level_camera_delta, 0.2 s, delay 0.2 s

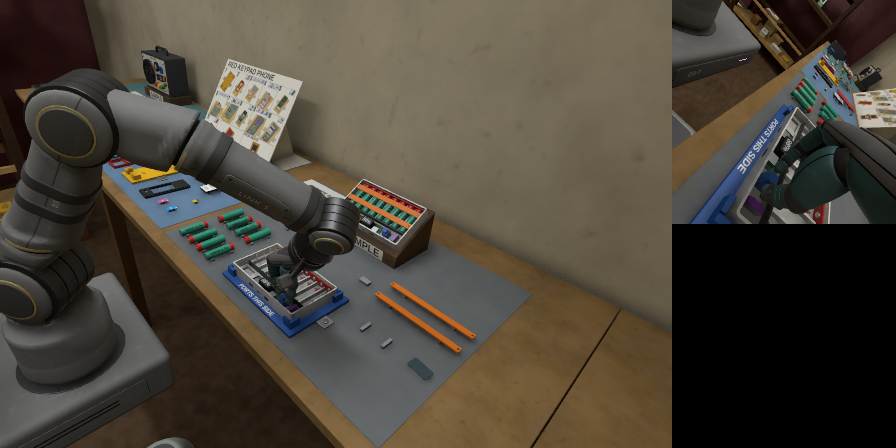R -66 466 527, 0 100 1, -66 -1 75, 9, tips 13 24 105, 13 54 106, 5 38 59. Base. Camera 508, 3 52 86, 100 -6 0

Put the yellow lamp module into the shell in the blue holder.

R500467500500500500499t500499500i499500500m500500501 B500500500
